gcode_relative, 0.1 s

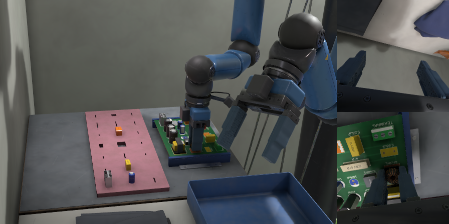R 360 -76 48, 0 0 -100, 36 93 0, 24. L 607 379 315, 65 20 -73, -7 98 20, 94. Base. Camera 1129 908 700, -52 -75 -41, -83 55 3

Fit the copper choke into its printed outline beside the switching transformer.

T1 G91 G1 X0.0 Y0.1 Z-1.9 A0.0 B0.0 C0.0 S19.9
